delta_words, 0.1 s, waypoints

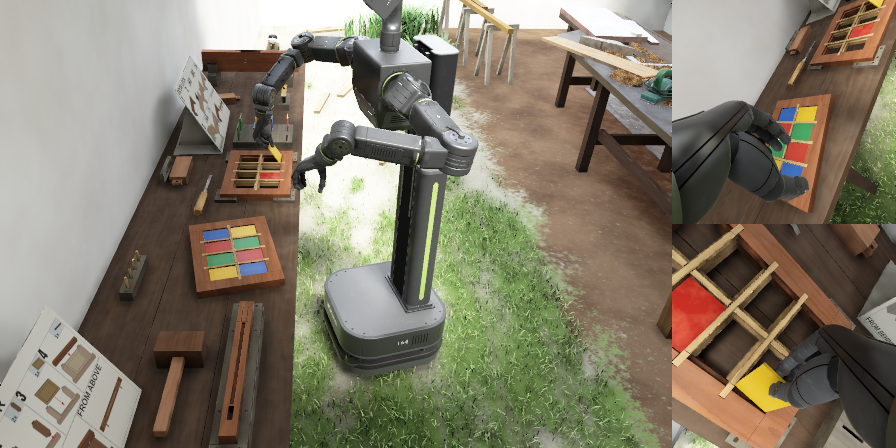R -230 993 2016, 54 84 4, -84 54 -1, 0, tips 12 33 105, 17 46 106, 3 45 105, -11 44 102, -23 42 92. L -50 808 1396, 0 100 0, 87 0 -49, 39, tips 13 -14 105, 17 -65 106, 3 -65 105, -11 -66 102, -23 -68 92. Base. Camera 1076, 1 55 83, 100 -2 0

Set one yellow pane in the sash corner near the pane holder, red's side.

R right 4 down 2 away 6 tipnear 6 ccw 4t499509497i500494498m500498499r500500500l500501500 L away 1 open 1t500499500m500500500r500500500l500500500 B500500500
